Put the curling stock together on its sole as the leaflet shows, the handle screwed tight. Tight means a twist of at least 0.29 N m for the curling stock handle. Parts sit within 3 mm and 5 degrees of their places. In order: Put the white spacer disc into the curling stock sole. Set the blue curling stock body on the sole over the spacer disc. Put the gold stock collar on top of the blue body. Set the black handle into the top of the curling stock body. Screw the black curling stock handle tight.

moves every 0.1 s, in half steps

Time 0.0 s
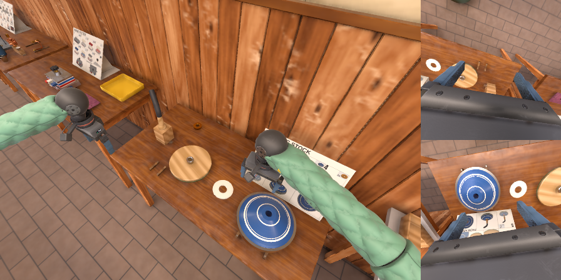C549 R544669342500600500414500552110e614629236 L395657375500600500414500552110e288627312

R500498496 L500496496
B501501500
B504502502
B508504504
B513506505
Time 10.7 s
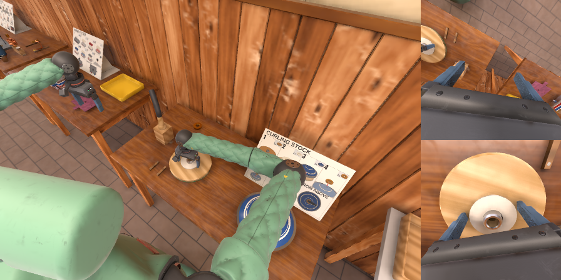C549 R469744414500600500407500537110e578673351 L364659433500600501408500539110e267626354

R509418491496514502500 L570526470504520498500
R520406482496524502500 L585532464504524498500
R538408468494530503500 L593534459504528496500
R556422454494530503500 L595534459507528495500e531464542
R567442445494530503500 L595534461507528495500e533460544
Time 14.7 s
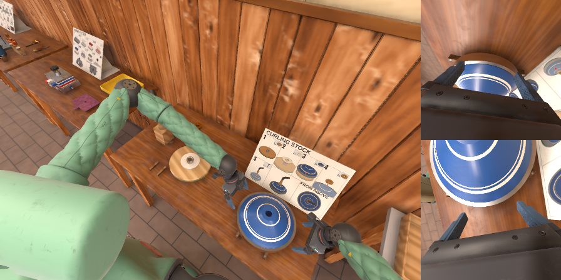C549 R595733313467591525559500581110e620630185 L536732356533591475560500580110e415630422

R496496502 L496496500
R494496501 L494494499
R494496501
hold
hold
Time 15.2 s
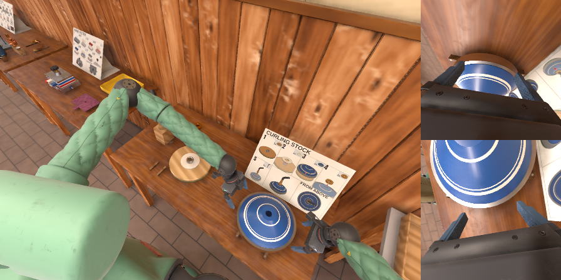C549 R594733314467591525559500581110e620630185 L535732356533591475559500580110e415630422

R496512500 L500514496
R496530500498502500500 L505534495
R494550499 L507556495e529540495
R494562501 L507566495
R494554499500500498500 L505556495
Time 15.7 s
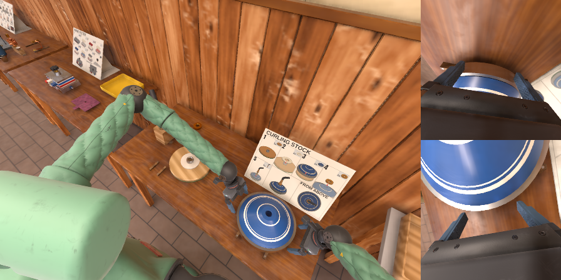C549 R593745314467591524560501580110e622633190 L537745355533591475560501580110e419637421

R496540500 L498544496
R494526499 L498528498
R494518501 L500518496
R489510505 L507510491
R483504508 L514502487
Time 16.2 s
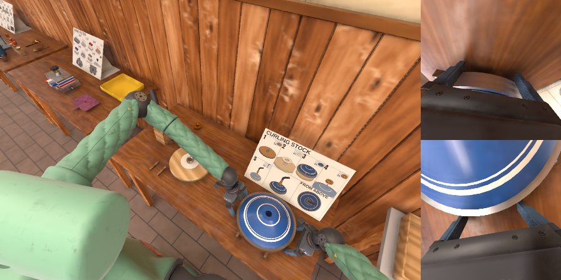C549 R591752315467591524560500580110e624636194 L539751354533591475559500580110e421644421

R480498512 L516498488e531502492
R483496510 L516496488e529504491
R483496510 L516496486
L516496486
hold
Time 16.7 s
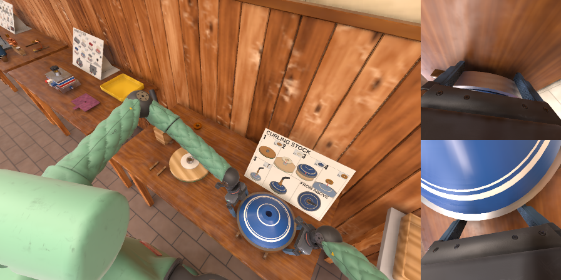C549 R591752316469592523559500581110e625636196 L539752354531592477559500580110e424642420

L516496486498500496500
hold
R483494510 L516494486
R483482510 L516482486
R480470514 L514470487
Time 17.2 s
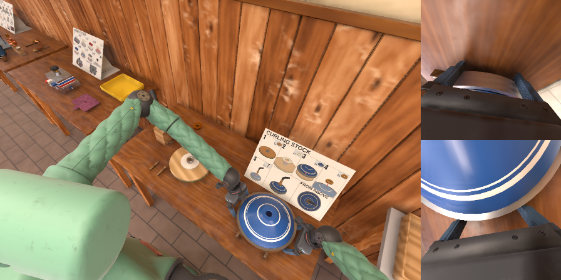C549 R591752316469592522559500581110e625636195 L540751354530593477560501580110e424642420

R471454525504498504500 L499454492497496494500
R455446541504494504500 L480444500497492494500
R436450563504490504500 L456450515497488494500e450480512
R422462579503486506500 L440460527497484492500e430480514
R415470591503484506500 L431470536497482492500
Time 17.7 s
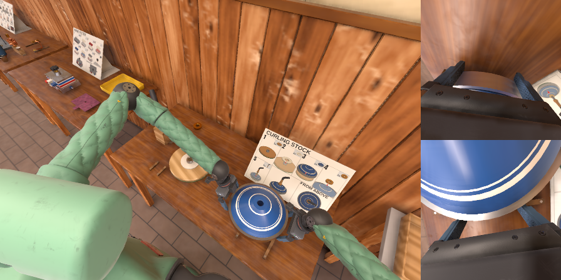C549 R581743329467593518550501587110e628641204 L526743361532593481550500587110e411635423

R413476592503484506500 L431474538497484494500
R411480590503484506500 L433478536497484494500
R409480590505484507500 L431478536499482492500e409496503
R407480590505484509500e510546624 L431478536499484492500e411496500
R405480590503484508500 L431478538497484492500e406502495
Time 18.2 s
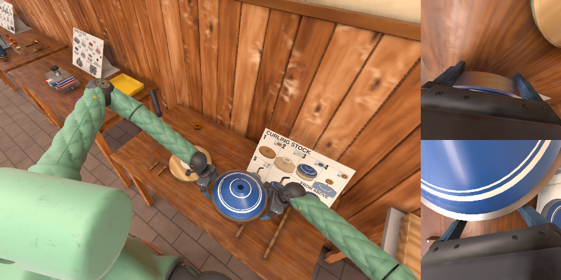C549 R563742352464593512535501594110e633654232 L503742375535593487535500594110e384632425

R407478592503484506500 L433478540499484492500e410500492
R405482590503484506500 L433482540499484492500e413500488
R405480590503484506500 L435480539499484492500
R403480587503484508500 L435480539499484492500
R410480578503486508500 L443480536499484492500
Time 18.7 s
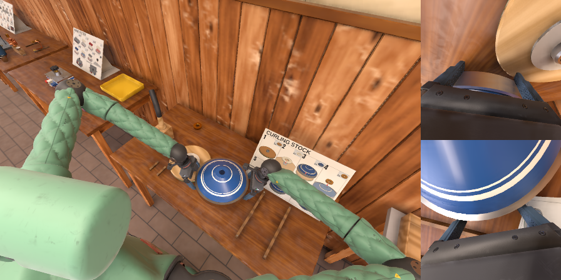C549 R546742374463593506520501598110e631663265 L483741387537593492520500598110e356631422

R420482567503488506500e472522605 L454480531501488492500e438498481
R436482551503492506500 L471480523501490492500e457494487
R447480536503494506500 L486480514501494492500
R464482518 L502482504
R473482507
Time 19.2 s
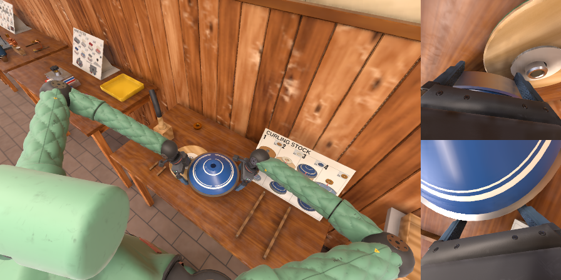C549 R536741386463593503512501599110e627666281 L472741394537593495512500599110e343629418

hold
hold
R468482514501500508500 L506482503499498492500
R455480527501496508500 L493482509499496492500
R439480543503494506500 L478480520501492492500
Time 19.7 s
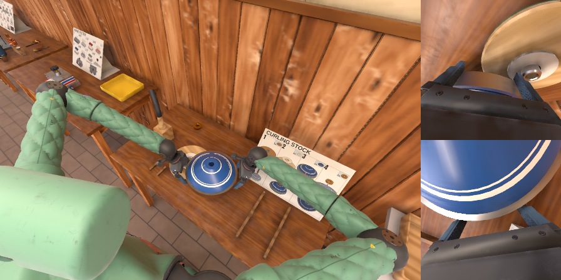C549 R534741389462592502510501600110e625667285 L470741395537593496510501600110e340629417

R427480554503492506500 L467480526501490492500
R416480567501490506500 L456480535501488492500
R409480576501486506500 L447482540501486492500e426516465
R404482577501486508500e437520611 L445484542501484490500e422532461
R405486575501486508500e431518607 L447486542501486492500e430526460
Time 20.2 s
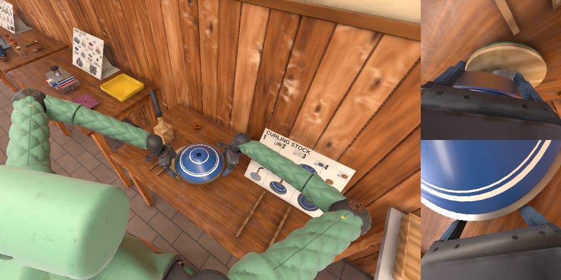C549 R516742409462592497495502600110e615671309 L452741407537593501496501600110e320632408

R409490572501488506500 L449490540503486492500e446514465
R416496565503488506500 L457496537503486492500
R434504547501490508500 L475504525503490492500
R450508530501494508500 L492508515503492492500
R469510510 L507508505
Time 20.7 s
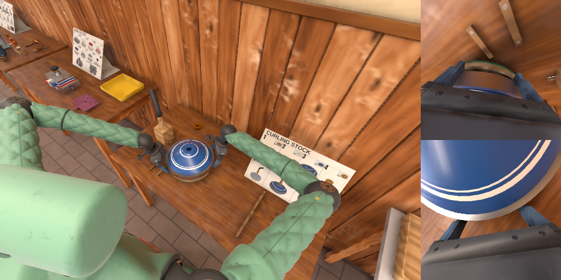C549 R503747424463593493485502599110e601674328 L440746415537593505485501599110e308636400

R478508499 L516506502
R480506496 L518504500
R480504496 L518504500
R478504497501500506500 L516504500
R480504498 L518504500e520508514
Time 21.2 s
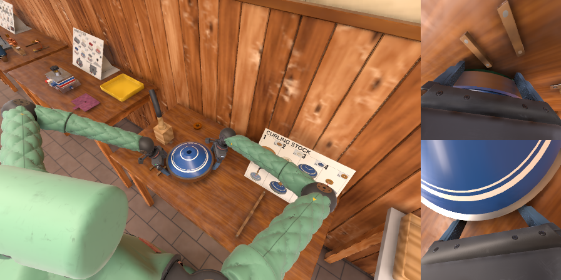C549 R503753424463593493485501599110e599678328 L440752415538592506485500599110e308640401

R478496497
L518492500
hold
hold
R500494500499502506500 L498488498
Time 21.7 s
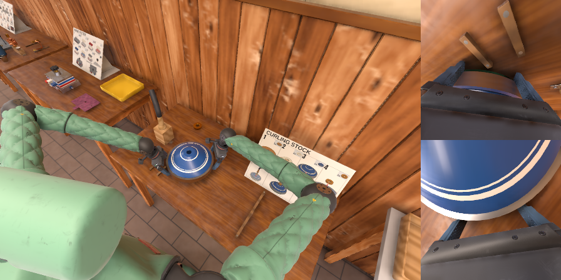C549 R503753424462592494485501599110e599678328 L440752415538592506485500599110e309640401

R516486504 L478478497500500496500e469512476
R520452514500502498500 L459450507500500502500e456502465
R513420528501500492475 L449426520497500508500
R510426554501500490500 L441422537497500510500
R515452580501500488500 L430432548497500512500
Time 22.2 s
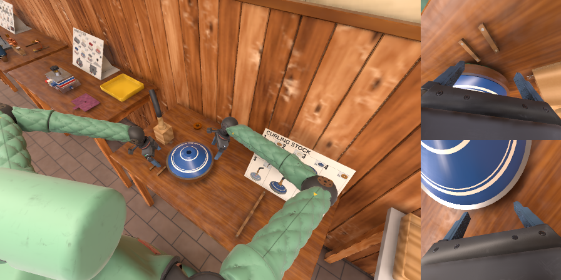C549 R506740432465594494485501599098e598671332 L428739420535594506485500599110e296636392

R515474596501500488500e440472569 L425442554498500514500
R512486602504500486500 L421442555498500514500
R506492601504500486500 L419444553498500514500e475476473
R497494598504500486500 L420446551498500514500
R483496597504500486500 L419444553498500514500
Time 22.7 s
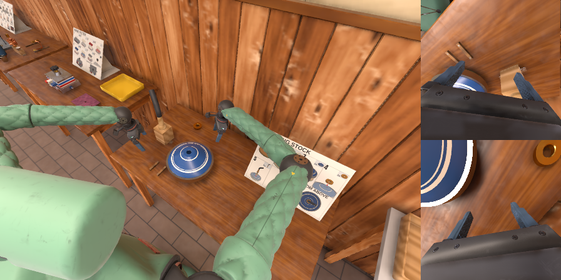C549 R508737462478597495485502599085e581665351 L405723437522597503485500599110e286630381

R467498591504500486500 L422448551496500514500
R452496583506500485500 L421448553498500514500
R439496575506500485500 L421446555498500514500e498484496
R428498566504500486500 L421444553498500514500
R422502561504500486500 L419442553498500514500
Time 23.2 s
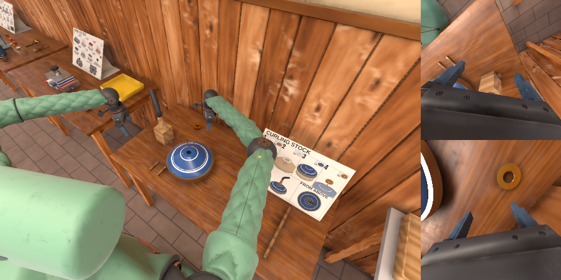C549 R493738485490599497485502599085e551662369 L383709453510599501485500599110e281628374

R423508555506500487500 L420446551498500516500
R426516550506500487500 L425448552498500514500e509486511
R448526534503500488500 L441458541499500512500e511484513
R470532517503498492500 L456466529501500510500e512488516
R492522503 L480480514e512496516
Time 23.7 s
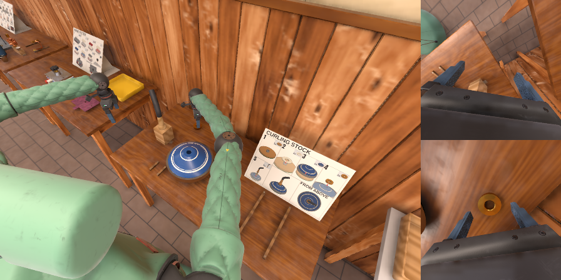C549 R478745496499600498485502599085e520663377 L366699466500600500485500599110e280626373

R500502498502500498500 Le512498516
hold
L500496496
R499496494
hold
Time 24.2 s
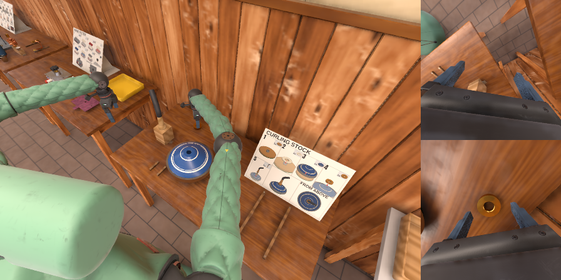C549 R478745496500600499485501599085e519663378 L365699466500600500485500599110e280626373

hold
L504496496
hold
hold
hold
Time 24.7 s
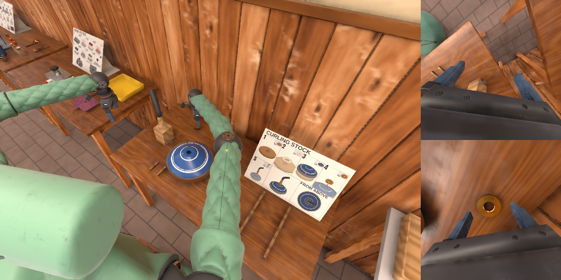C549 R478745496500600499485501599085e519663378 L366699466500600500485500599110e280626373

R503510490502500500500
R504526486
R503532488502500500500
R501528494
R503514494 L500496496
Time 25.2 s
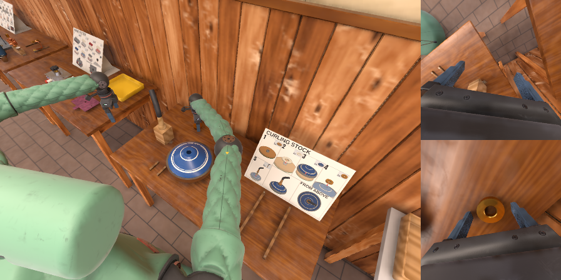C549 R478753494500600500485500599085e520667377 L366699466500600500485500599110e280626373

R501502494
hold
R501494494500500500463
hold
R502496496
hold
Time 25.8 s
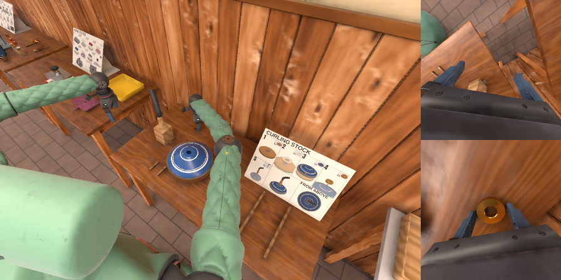C549 R479753494500600500485500599058e520667377 L366699466500600500485500599110e280626373

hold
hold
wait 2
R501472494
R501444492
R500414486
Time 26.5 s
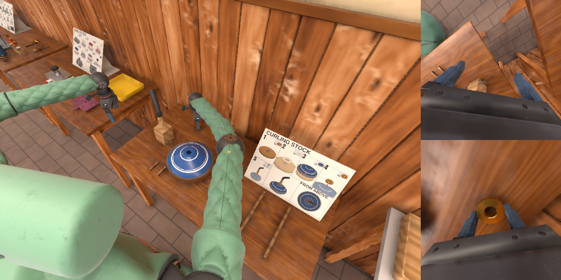C549 R479748494500600500485500599058e523664377 L366699466500600500485500599110e280626373

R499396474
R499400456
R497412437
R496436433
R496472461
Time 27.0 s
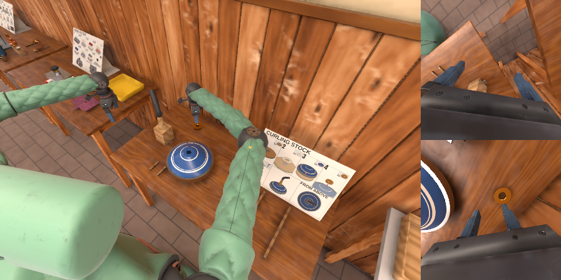C549 R478725482500600501485499599048e544652373 L366699465500600500485500599110e280626373

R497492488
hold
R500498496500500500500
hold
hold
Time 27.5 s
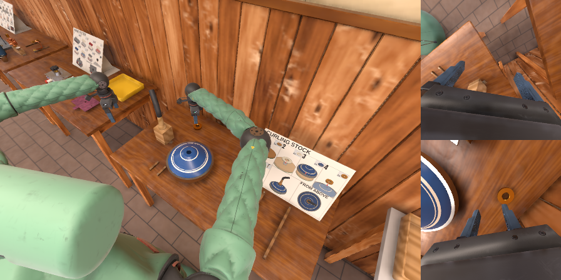C549 R477724481500600500485500599048e545651373 L366699466500600500485500599110e280626373

hold
R502496498
hold
R500502498
R501518510
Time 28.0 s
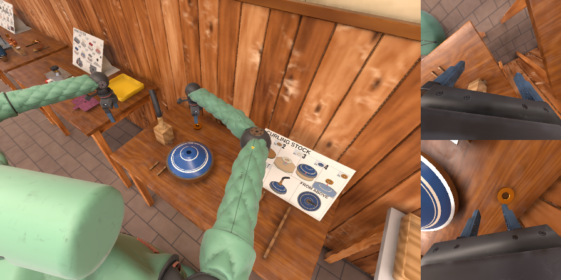C549 R477725481500600500485500599048e545651373 L366699466500600500485500599110e280626373

R503538525
R503562541
R504576549500500500537
R501568542
R503544529
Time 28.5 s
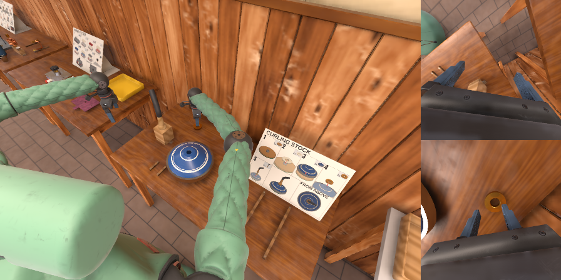C549 R478742492500600499485501599056e527661376 L366699466500600500485500599110e280626373

R503518510
R502502498
hold
R502496496
hold
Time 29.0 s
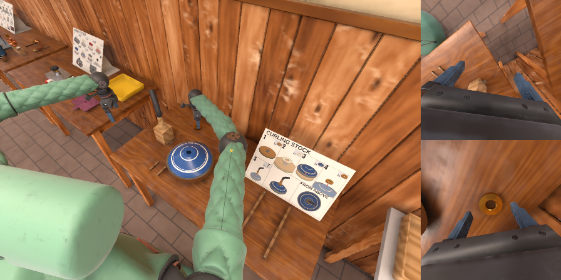C549 R479744494500600500485500599085e524662377 L366699465500600500485499599110e280626373

hold
hold
hold
R503498494
R503514494
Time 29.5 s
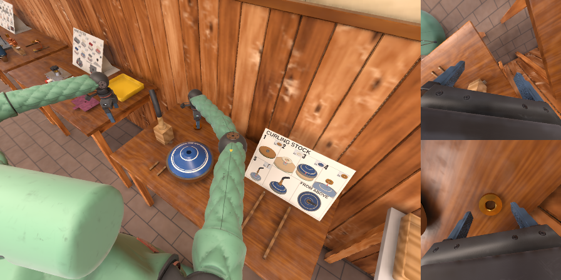C549 R479745494500600500485500599085e524663377 L366699466500600500485500599110e280626373

R501530494
R501534494
R502530496
R500516496
hold
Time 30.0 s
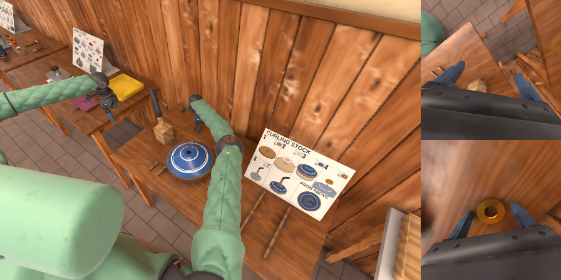C549 R479753494500600500485500599085e521667376 L366699466500600500485500599110e280626373

hold
R503496494500500500463
hold
hold
hold
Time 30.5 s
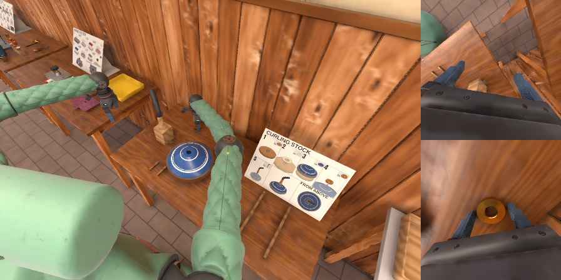C549 R479753494500600500485500599062e521667376 L366699466500600500485500599110e280626373

hold
hold
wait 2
R500470496
R501444494
R502414486
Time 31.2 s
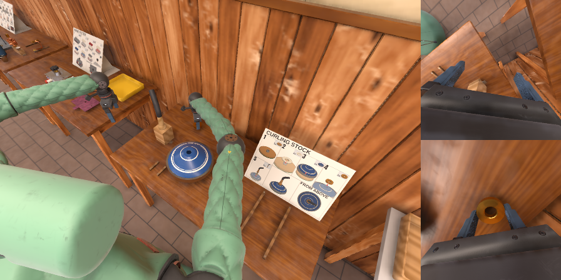C549 R479748494500600500485500599058e524664377 L366699466500600500485500599110e280626373

R501396474
R499396456
R497408439500500502500
R495426419
R495444405
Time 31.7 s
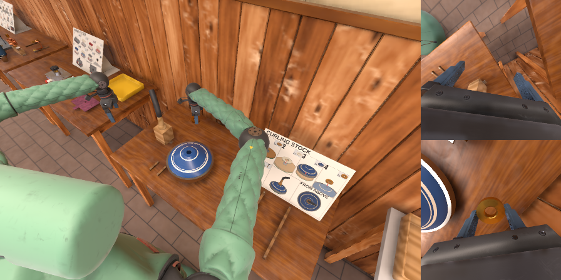C549 R478724480500600501485499599058e546651372 L366699466500600500485500599110e280626373

R494464397
R494480393
R493490390
R493494388
R495496391
